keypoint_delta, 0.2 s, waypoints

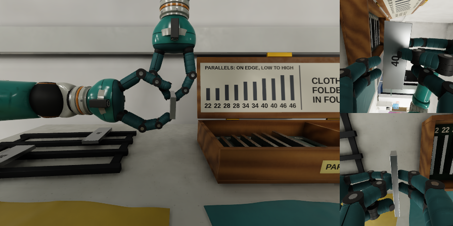R 8 23 318, -1 100 0, 100 1 1, 3, tips 0 -12 145, 12 8 146, -12 8 146. L -13 39 293, 100 2 1, 2 -100 0, 49, tips 0 33 145, 12 -33 147, -12 -32 147. Base. Head 0 12. Camera 184, 0 21 98, 100 0 0

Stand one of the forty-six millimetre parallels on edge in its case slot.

R509499499505500500496500500t500530482i500475486m500476487 L478500500500496500500505500t500500500m500500500 B500500500 E501500
